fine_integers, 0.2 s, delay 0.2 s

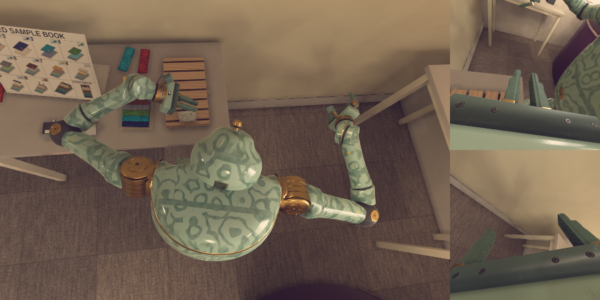R 478 -488 204, 82 -21 -53, 46 -30 84, 110. L 367 116 240, -1 -91 -42, -99 -4 10, 16. Base. Camera -33 41 1102, 27 -7 -96, 11 -99 10
47812,-48821,20448,18931,12236,8550,11000,36661,11649,24018,15801,-14348,9018,1636,0,0,0

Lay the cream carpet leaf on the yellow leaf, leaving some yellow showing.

47795,-48812,20437,18940,12239,8551,11000,37316,16068,23964,17115,-15213,8935,1636,-9,16,1
